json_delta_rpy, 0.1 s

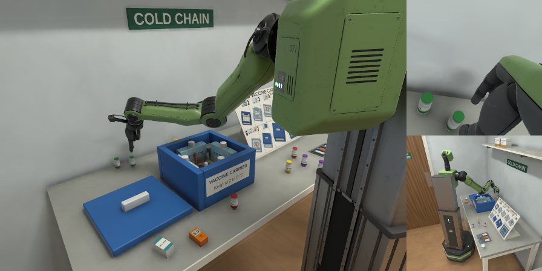R 522 -550 106, 13 -1 -99, 10 -100 2, 21, tips 15 21 125, 15 71 125, 6 43 74, -10 40 66. Base. Camera 359 452 548, -13 -91 -39, -99 16 -4

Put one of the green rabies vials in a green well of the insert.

{"arm": {"position": {"x": 2.3, "y": -3.0, "z": -2.0}, "rotation": {"roll": 0.1, "pitch": -0.9, "yaw": -0.5}}}
